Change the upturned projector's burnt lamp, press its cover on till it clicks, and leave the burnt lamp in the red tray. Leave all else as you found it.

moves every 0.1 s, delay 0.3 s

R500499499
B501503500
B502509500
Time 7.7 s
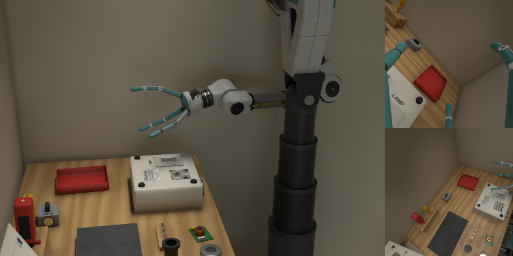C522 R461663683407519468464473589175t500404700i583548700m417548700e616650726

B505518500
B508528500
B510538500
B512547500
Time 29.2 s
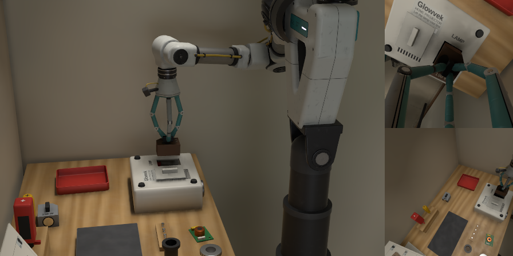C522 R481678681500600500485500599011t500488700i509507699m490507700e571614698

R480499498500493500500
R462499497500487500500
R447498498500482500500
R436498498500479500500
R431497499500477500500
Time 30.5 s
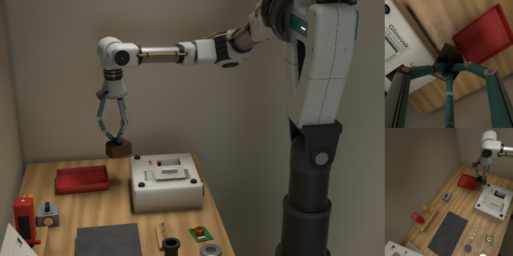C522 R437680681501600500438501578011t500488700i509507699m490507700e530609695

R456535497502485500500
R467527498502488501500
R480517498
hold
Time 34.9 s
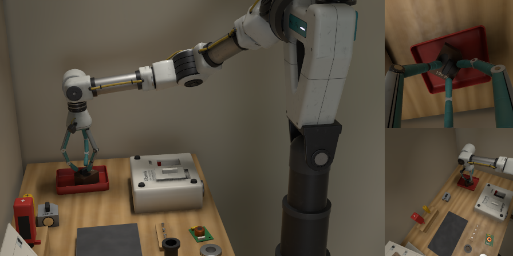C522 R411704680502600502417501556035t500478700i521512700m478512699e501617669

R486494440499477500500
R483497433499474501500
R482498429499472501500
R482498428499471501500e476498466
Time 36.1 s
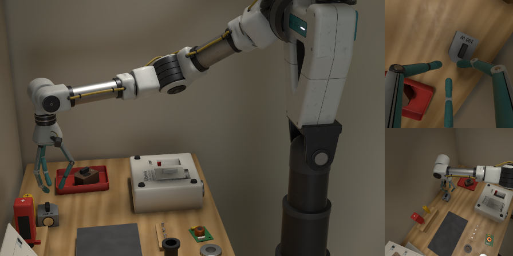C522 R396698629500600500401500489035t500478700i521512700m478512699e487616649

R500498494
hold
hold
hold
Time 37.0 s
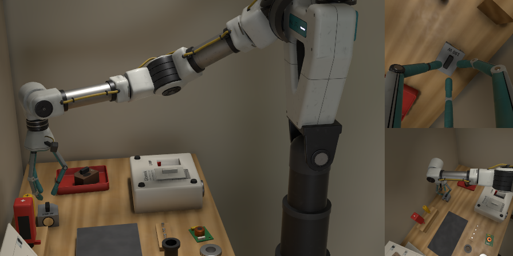C522 R393698621500600500403500477034t500478700i520512700m479512699e483614641

R502517499i507504502
Rt500498500
R502505499
hold
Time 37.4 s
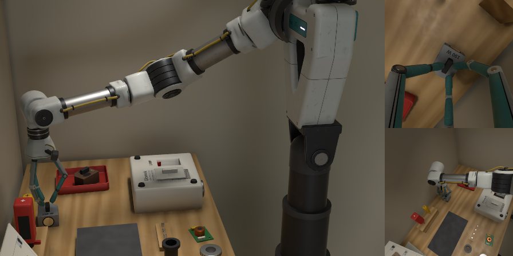C522 R393704621500600500402500478026t500481699i516509699m483510699e483616638

hold
hold
hold
Rt500510500i492496500m507496500
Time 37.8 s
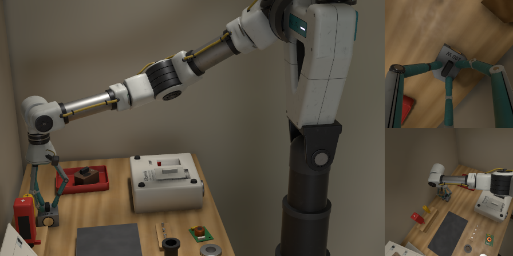C522 R393707621500600500402500478031t500479699i519511699m481511700e483616636

hold
hold
Rt500506500i497498500m503498500
Rt500509499i497496499m504496499
Rt500511499i496495499m506495498
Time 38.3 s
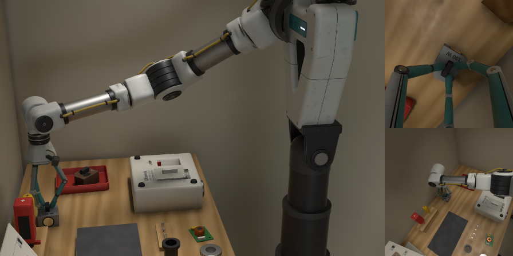C522 R393707621500600500402500478017t500486700i513508700m487508700e483616636

Rt500512497i496493498m506493497
Rt500512495i495491497m507491496
Rt500513493i494489496m507489495
hold
hold
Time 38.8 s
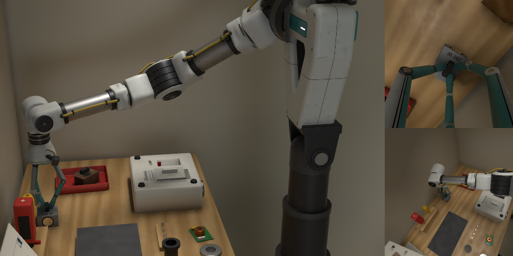C522 R393707621500600500402500478015t500488701i512509700m488509700e483616636

hold
R501488500
R501480500
R501472500
R502472499
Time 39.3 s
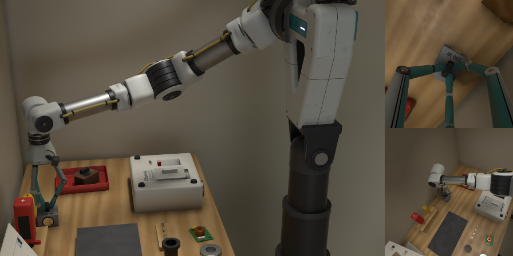C522 R393708621500600500402500478014t500488699i512507700m489508699e483616636

R502478499
hold
hold
hold
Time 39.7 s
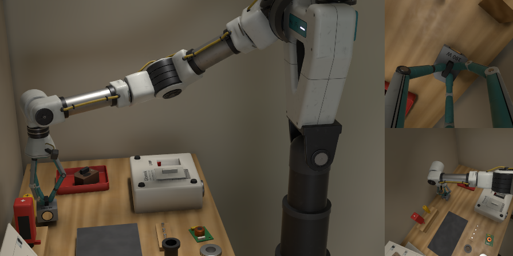C522 R393702621500600500402499478014t500488699i512507700m489508699e483616639

hold
hold
R509494504500496500500
R518491510500492500500e511503527
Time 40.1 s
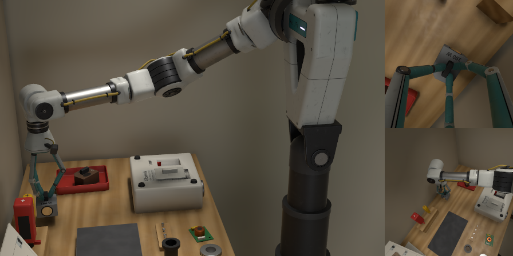C522 R393699621500600500402500478014t500488699i512507700m489508699e483615640

R532485520500485500500e522505547
R544480529500480500500e530504561
R553476534500475499500e537500568
R558474537500472499500
R560473538500471498500
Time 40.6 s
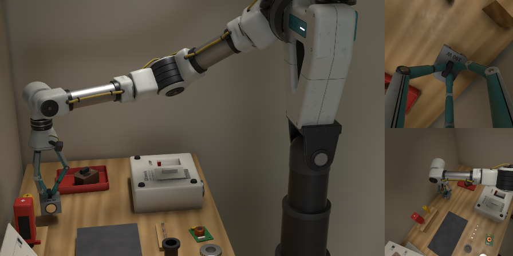C522 R397697623499600500404499472014t500488699i512507700m489508699e487616647

R561472539500470498500
R561472539500470498500
R562474540499470498500
R563479540499469498500
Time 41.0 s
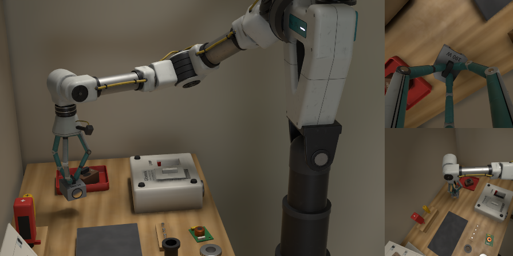C522 R413690634499600500415499447014t500488699i512507700m489508699e499616668

R563485541499469498500
R564490541500469498500
R564494541500469498500
R564496541500468499500
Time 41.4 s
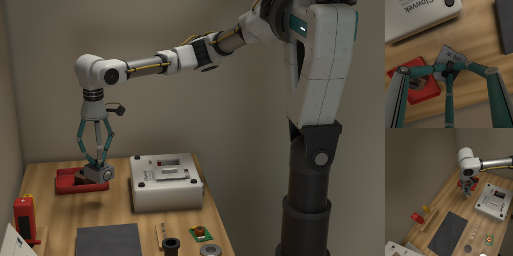C522 R432683646500600500436500423014t500488699i512507700m489508699e514608687

R564497541499468499500
R564498541499468499500
R563498540499469498500
R558498536499472498500
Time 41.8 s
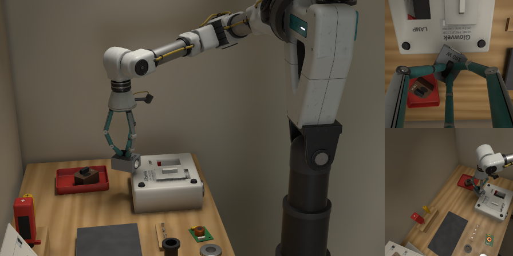C522 R451681659502600500465501406014t500488699i512507700m489508699e529593703

R550499531499476498500
R536504522499483499500
R523509514500489499500
R512509507
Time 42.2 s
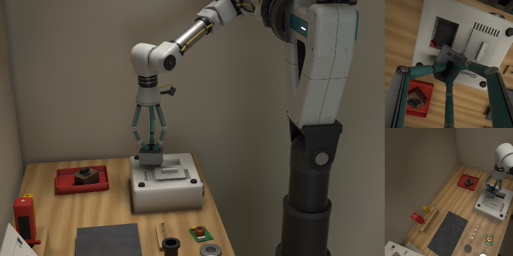C522 R470681671502600500497500400014t500488699i512507700m489508699e541567710

hold
hold
R502499499
hold
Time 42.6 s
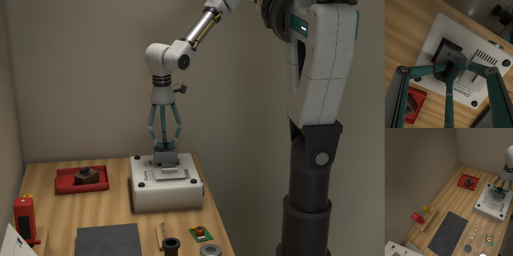C522 R479683677504600500513500401014t500488699i512507700m489508699e543556711

hold
R503499501
R505499503500500501500
R506500504
R506500504
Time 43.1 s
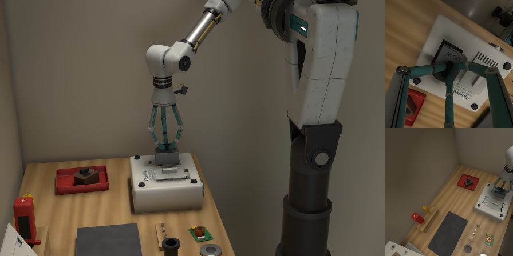C522 R480684677504600500513500401014t500488699i512507700m489508699e543556711

hold
R503500502
R502501501
R502502500
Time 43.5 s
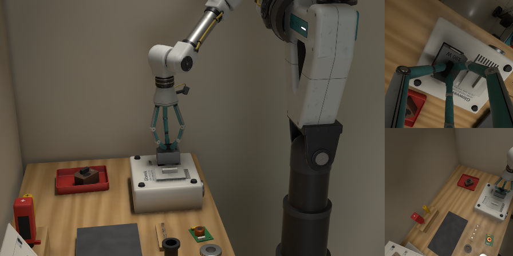C522 R481685679503600500513500401014t500488699i512507700m489508699e543554711

R502503499
R501503498
R501504499
R501505499
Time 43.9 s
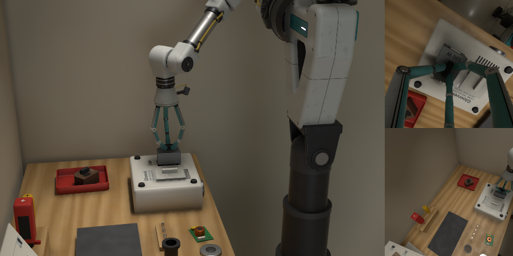C522 R482685679503600500513500401014t500488699i512507700m489508699e543554711

R501505499
R501505499
hold
hold
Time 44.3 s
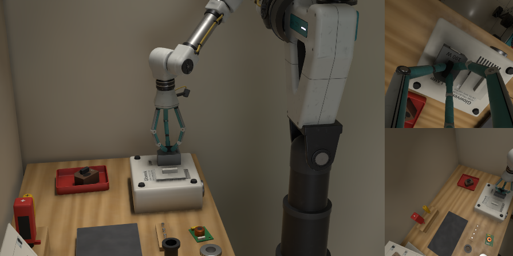C522 R481687679503600500513500401014t500488699i512507700m489508699e543555711

hold
hold
hold
hold
hold
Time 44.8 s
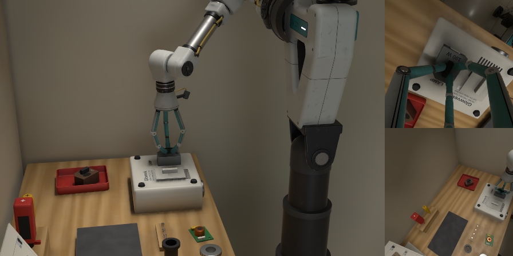C522 R481689679503600500513500401014t500488699i512507700m489508699e543557711

R501499498
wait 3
R501506499
R501513499
R502521499
R501524499
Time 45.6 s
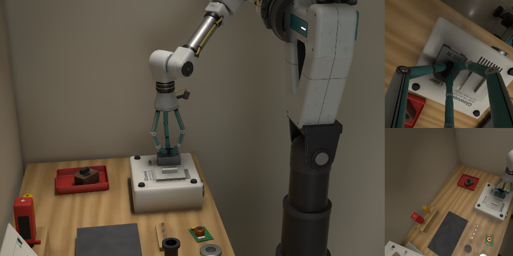C522 R481689679503600500513500401014t500488699i512507700m489508699e543557711

R502526499
R501525499
R502521499
R501516499
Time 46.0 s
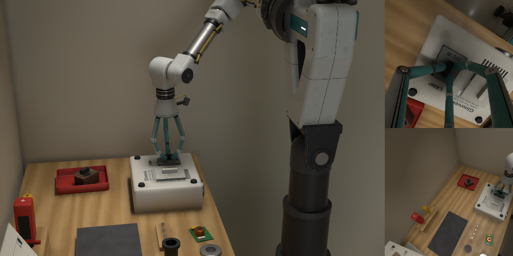C522 R481695679503600500513499401014t500488699i512507700m489508699e542562711

hold
R501504499
hold
hold
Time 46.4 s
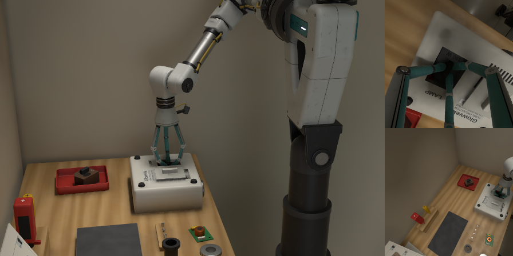C522 R481702679503600500513499401014t500488699i512507700m489508699e542569711

Rt500494500i507504500m491505500
R501499499t500490500i513507500m485509500
Rt500487500i516509500m485509499
Rt500495500i506504500m491505500
Rt500498501i501500501m492503502
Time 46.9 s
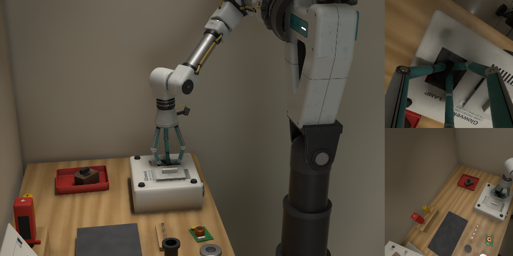C522 R481703679503600500513500401016t500487699i513508699m488508698e542570710

Rt500501503i498497503m493501505
Rt500503503i495495503m497498505
Rt500505502i493493501m498495504
R501501500500501500500t500503499i497499499m500493502
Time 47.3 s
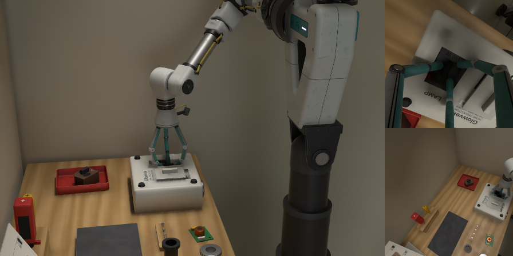C522 R482703679503600500513500401033t500480698i521513699m480514697e542570710

Rt500500498i501502498m501493499
Rt500498497i504504497m501495496
Rt500498499i503502499m498500496
Rt500499500i501501500m497505495
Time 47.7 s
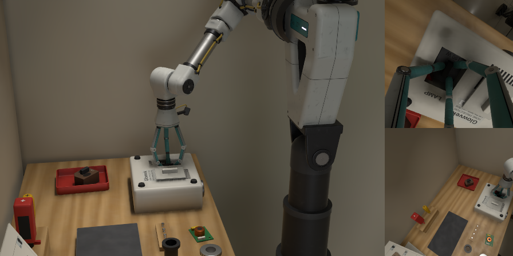C522 R482703679503600500513499401024t500485701i515508701m481511702e542570711

Rm497508496
R501497499t500500501m498510499
R501491498m499508503
R501482498m503500505
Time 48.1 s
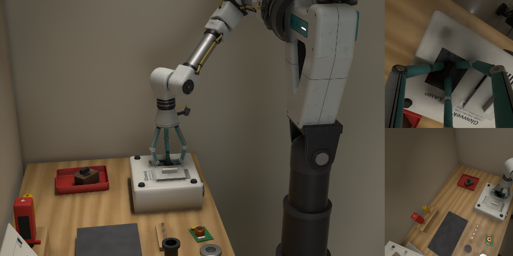C522 R482703679503600500513499401027t500483699i519511699m481509697e542570711

R501470498m508492504
R501462498m507489504
R502461492m500495501
R503465483500499500500i501500501m496501499
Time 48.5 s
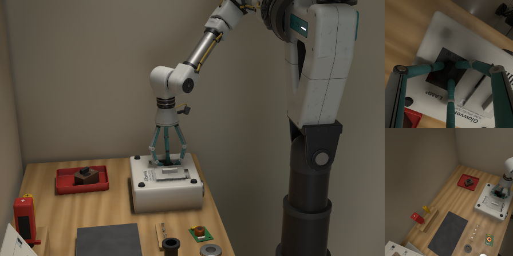C522 R481701679503600500513499401031t500483700i518511699m480518698e542568711

R505475468i501500500
R505485455500498501500m497502499
R506493446
R506497444500498502500
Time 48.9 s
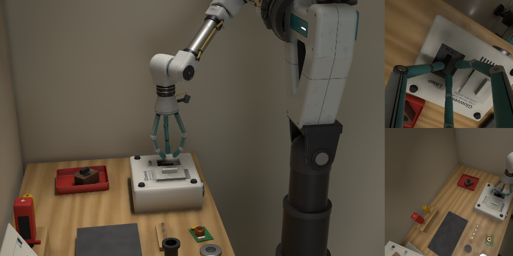C522 R482690678502600500513500401026t500483700i518511700m484509701e543559711

R506498452
R504498463
R503498477
R502499488
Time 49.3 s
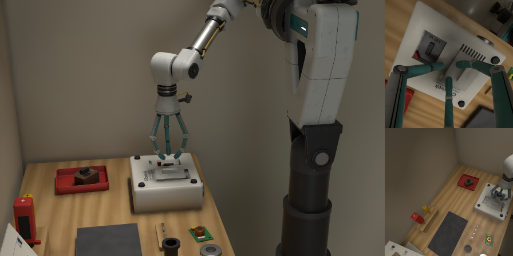C522 R483687663502600500515500401028t500483700i519511699m481511700e542564711

hold
hold
hold
R502507497t500495500
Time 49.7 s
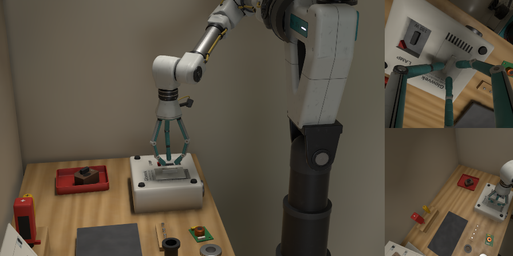C522 R483687654500600500515500401028t500483700i519511699m481511700e541571710

R502515496500500501500
R502521496t500497500
R501521497500501501500
hold
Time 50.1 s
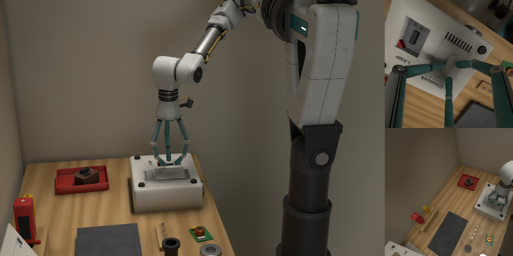C522 R483688654500600500515500401030t500480700i519511699m481511700e541571710

R501508499
hold
hold
hold
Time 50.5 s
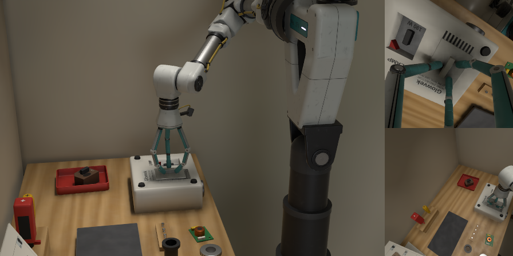C522 R483694653500600500515500401031t500478700i519511699m481511700e541577710

hold
Rt500509500i492495500m508495500
hold
hold
Rt500503499
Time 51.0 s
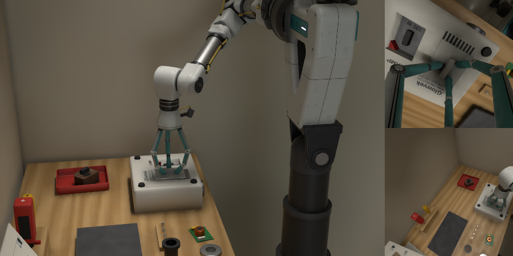C522 R483694653500600500514500401026t500481700i517510699m483510700e541577709

Rt500504499i497497500m503497499
Rt500506498i496497500m504497498
Rt500507498i495496499m505496498
Rt500508497i495495498m505495497
Ri496494497m505494497
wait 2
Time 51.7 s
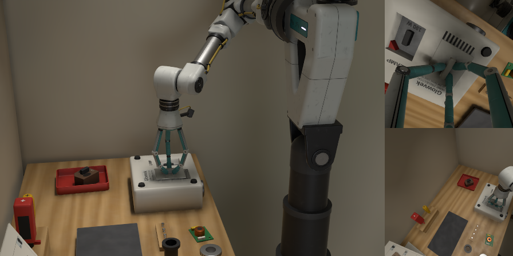C522 R483694653500600500514500401015t500486700i511507700m489508700e541577709

hold
R500492501
R500487504
R497486516
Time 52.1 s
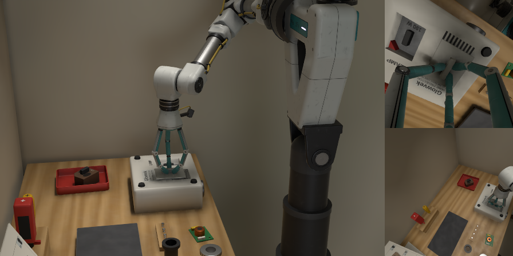C522 R483694653500600500514500401013t500486699i511507699m489507699e541577709

R494491528
R490496542500499500500
R488500550
R489501547
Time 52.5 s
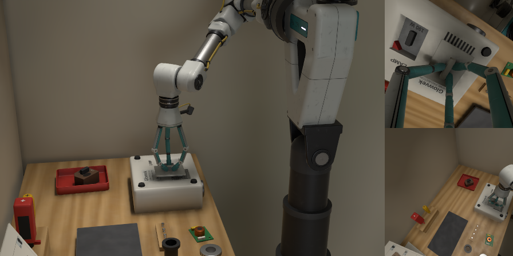C522 R483692655500600500515500401013t500486699i511507699m490507699e541574710

R492502538
R496501523500500501500
hold
R500499504
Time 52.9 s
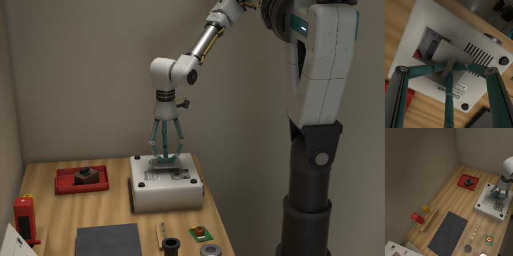C522 R480692668500600500515500401013t500486699i511507699m490507699e542566711

hold
hold
hold
R504499503501500500500
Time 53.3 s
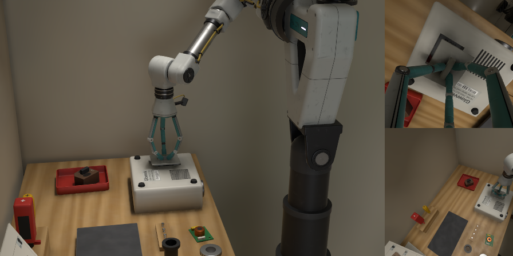C522 R478692674499600500515500401013t500486699i511507699m490507699e542563711

R506500507502501499500
R508500510
R508500510502501499500
R507500508
R505500505502500499500
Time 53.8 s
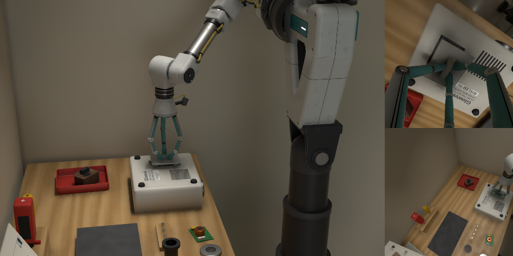C522 R479692675499600500515500401013t500486699i511507699m490507699e542562711

R504501502
R502502500
R502503499
R501503499
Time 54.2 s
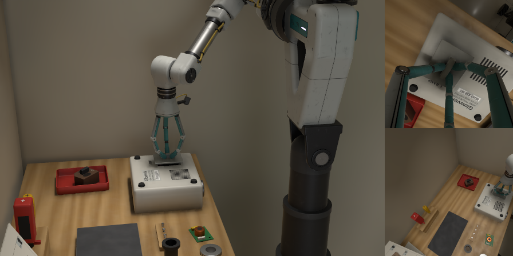C522 R481693678500600502514502401013t500486699i511507699m490507699e542560711

R501503499
R501503499
R501503499
R501503499
